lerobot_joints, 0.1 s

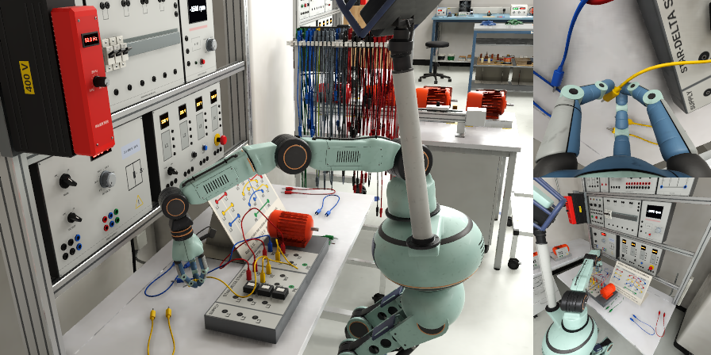R joints -38 66 37 -3 78 -81, 482 416 57, -16 -6 -99, -49 87 2, 6, tips 0 -21 146, 6 0 147, -5 2 148. Torso joints 219. Base. Camera -184 1589 881, 33 -87 -36, -94 -34 -3
{"j1.pos": -37.9, "j2.pos": 66.3, "j3.pos": 37.5, "j4.pos": -3.5, "j5.pos": 77.8, "j6.pos": -80.7, "grip.pos": 4, "thumb_x.pos": 0.0, "thumb_y.pos": -21.2, "thumb_z.pos": 146.0, "index_x.pos": 5.5, "index_y.pos": 0.3, "index_z.pos": 147.0, "middle_x.pos": -5.2, "middle_y.pos": 2.2, "middle_z.pos": 147.9, "t1.pos": 219.0, "forward.pos": 0.0, "left.pos": 0.0, "turn_left.pos": 0.0}

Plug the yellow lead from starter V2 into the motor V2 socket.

{"j1.pos": -37.8, "j2.pos": 65.5, "j3.pos": 38.5, "j4.pos": -3.1, "j5.pos": 77.4, "j6.pos": -80.4, "grip.pos": 7, "thumb_x.pos": 0.0, "thumb_y.pos": -8.8, "thumb_z.pos": 140.5, "index_x.pos": -13.4, "index_y.pos": -7.9, "index_z.pos": 134.0, "middle_x.pos": 15.1, "middle_y.pos": -8.7, "middle_z.pos": 133.9, "t1.pos": 219.0, "forward.pos": 0.0, "left.pos": 0.0, "turn_left.pos": 0.0}
